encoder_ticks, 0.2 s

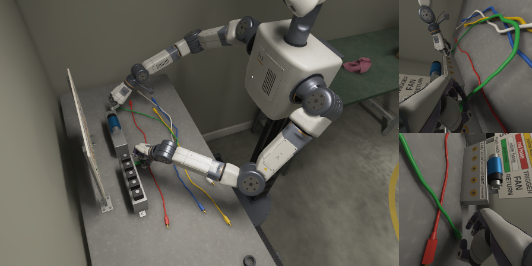R joints 29 53 -45 72 66 -21 -59, 638 -443 25, 49 -39 -78, 63 78 1, 14, tips 17 27 106, 17 67 108, 7 44 74, -10 40 66, -21 39 60. L joints 36 9 -49 74 44 -48 -61, 610 -50 35, 51 1 -86, -2 100 0, 0, tips 18 -36 105, 19 -52 107, 7 -45 63, -10 -42 56, -22 -42 51. Torso joints 832. Base. Camera 716 612 1026, -32 -56 -76, -91 40 9
2377,2652,1542,2870,2803,1806,1381,14,17,27,106,17,67,108,7,44,74,-10,40,66,-21,39,60,2461,2150,1488,2889,2553,1500,1350,0,18,-36,105,19,-52,107,7,-45,63,-10,-42,56,-22,-42,51,832,0,0,2048

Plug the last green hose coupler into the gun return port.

2380,2654,1518,2855,2875,1840,1280,14,17,27,106,17,68,108,7,44,74,-10,40,66,-21,39,60,2465,2148,1489,2882,2556,1501,1347,0,20,-54,94,23,-34,95,7,-45,63,-10,-43,56,-21,-41,51,832,0,0,2048
